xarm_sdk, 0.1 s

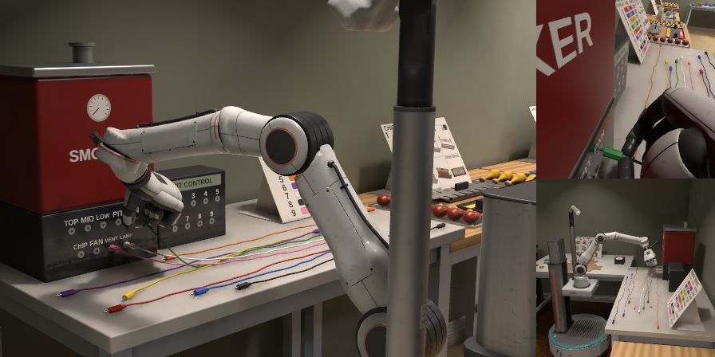R 802 -7 92, 50 -2 -86, -2 -100 1, 0, tips 25 57 154, 27 79 156, 9 62 94, -14 58 84, -30 57 76. Base. Camera -614 939 522, 71 -68 -18, -69 -72 0
arm.set_servo_cartesian([802.0, -6.5, 91.6, 179.6, -30.2, -0.9])
arm.set_gripper_position(0)
arm.move_thumb(24.6, 57.0, 153.8)
arm.move_index(26.7, 79.0, 155.7)
arm.move_middle(9.1, 61.7, 93.8)
arm.move_ring(-14.1, 57.6, 83.6)
arm.move_little(-30.3, 57.4, 75.7)
base.move(0.0, 0.0, 0.0)

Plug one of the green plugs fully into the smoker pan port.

arm.set_servo_cartesian([804.4, -7.3, 92.7, 179.5, -30.3, -0.8])
arm.move_thumb(27.6, 77.6, 141.2)
arm.move_index(30.1, 58.2, 142.5)
arm.move_middle(9.1, 61.7, 91.2)
arm.move_ring(-14.0, 58.5, 80.9)
arm.move_little(-30.1, 58.3, 73.7)
